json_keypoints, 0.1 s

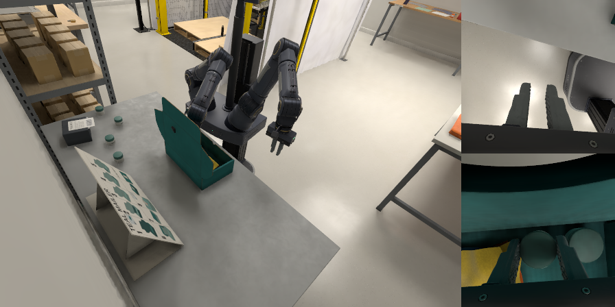R 501 131 55, 37 -7 -93, -18 -98 1, 41. L 296 493 181, 0 0 -100, 1 -100 0, 18. Base. Camera 1066 757 885, -61 -39 -69, -61 78 10
{"right": {"points": [456.5, 139.2, 166.2, 506.2, 160.8, 54.8, 495.5, 100.7, 55.1]}, "left": {"points": [295.5, 493.5, 301.1, 295.6, 474.6, 181.1, 295.4, 512.2, 181.1]}, "base": [0.0, 0.0, 0.000]}

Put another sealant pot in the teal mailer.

{"right": {"points": [456.4, 139.2, 156.3, 506.0, 159.6, 45.0, 495.7, 101.9, 45.3]}, "left": {"points": [295.3, 493.6, 301.0, 295.5, 474.8, 181.0, 295.3, 512.3, 181.0]}}
